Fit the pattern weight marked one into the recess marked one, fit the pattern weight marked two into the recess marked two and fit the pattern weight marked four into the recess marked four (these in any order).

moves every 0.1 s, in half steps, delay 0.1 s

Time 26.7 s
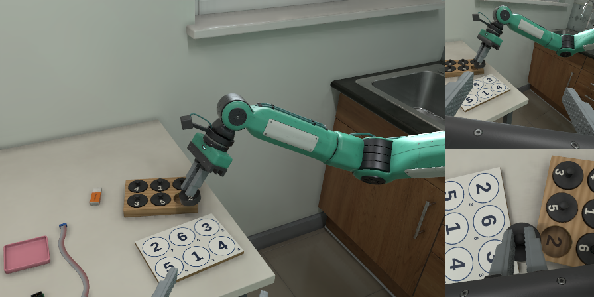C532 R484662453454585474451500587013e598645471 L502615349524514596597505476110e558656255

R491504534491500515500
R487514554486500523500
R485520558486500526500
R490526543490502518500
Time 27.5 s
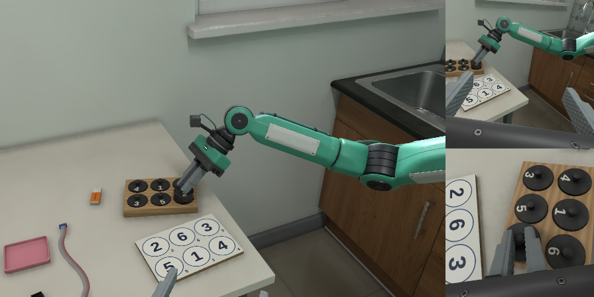C532 R480669466440572466451500587013e603650472 L502615349524514596597505476110e558656255

hold
R503500501
R503504501
R503506498
R503506498
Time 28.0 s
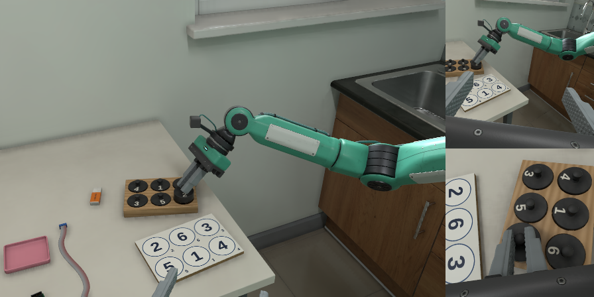C532 R480670466440572466451500587013e603651471 L502615349524514596597505476110e558656255

R502508499
R502508499
R502510499
R503508501
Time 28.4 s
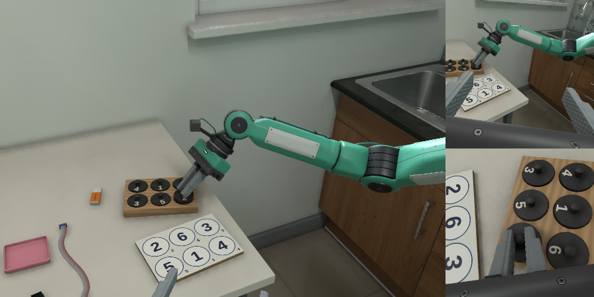C532 R480672465440572466451500587013e603651471 L502615349524514596597505476110e558656255

R503506501
R503506501
R502504499
hold
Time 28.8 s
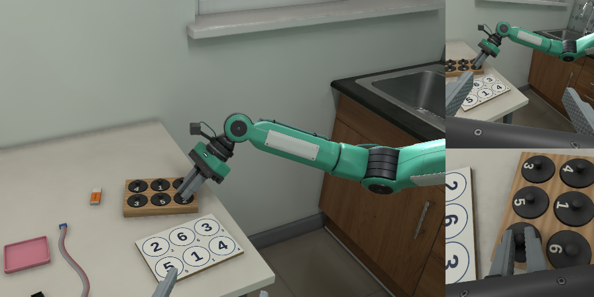C532 R480674466440572466451500587013e604652470 L502615349524514596597505476110e558656255

hold
R502500499500500500523
R502496499
hold
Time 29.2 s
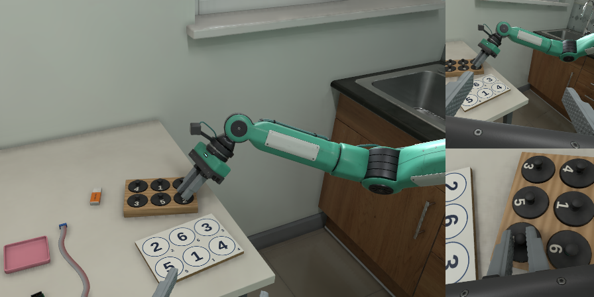C532 R480674466439572466451500587016e604652470 L502615349524514596597505476110e558656255

R504494499
R507482500
R510466505
R518442510e505482523
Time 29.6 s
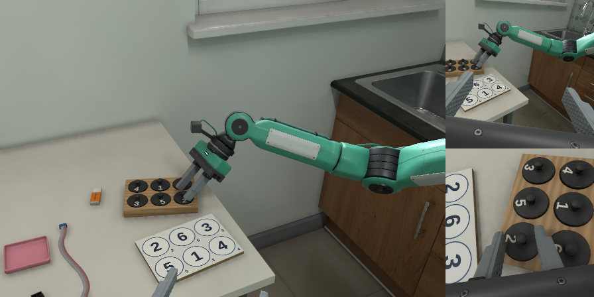C532 R481672466439572466451500587036e604652471 L502615349524514596597505476110e558656255

R530426514
R549418523
R560422530
R565432534
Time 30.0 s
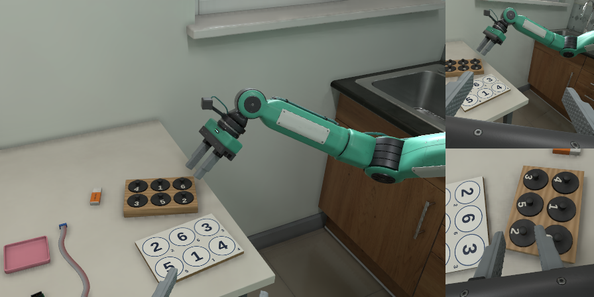C532 R488657470439572466452500588036e608649477 L502615349524514596597505476110e558656255

R561442532
R547458524
R530474514
R515486505
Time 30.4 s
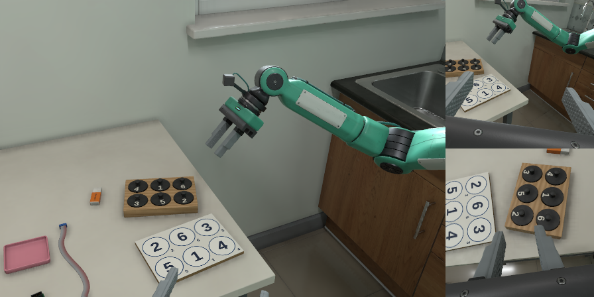C532 R499646476439572466452500587036e615646484 L502615349524514596597506476110e558656255

R506494501
hold
hold
hold
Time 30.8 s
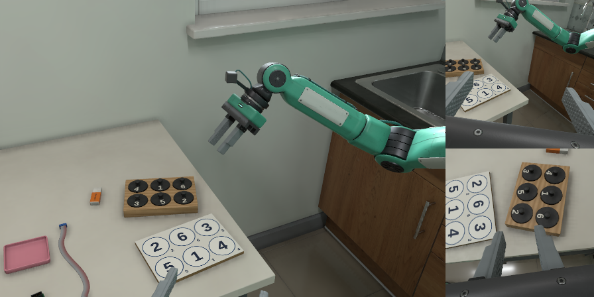C532 R500646477439572466452500587036e617646485 L502615349524514596597505476110e558656255

hold
hold
hold
hold
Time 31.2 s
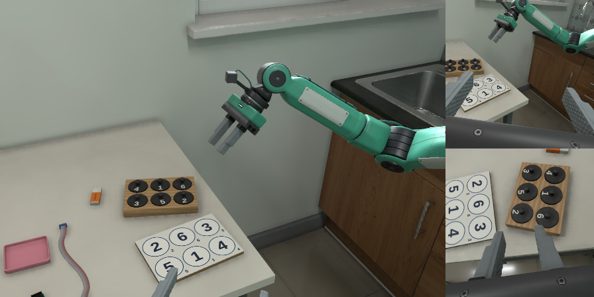C532 R500646477440572466451500587036e617646485 L502615349524514596597505476110e558656255

hold
hold
hold
hold
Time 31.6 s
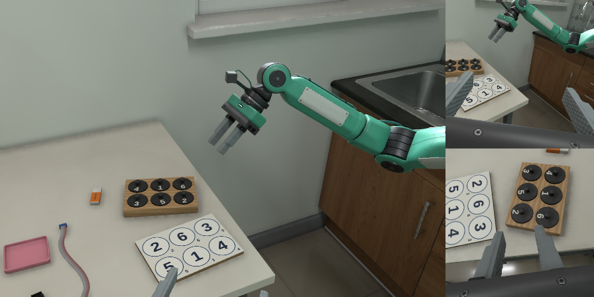C532 R500646477440572466451500587036e617646485 L502615349524514596597505476110e558656255

done
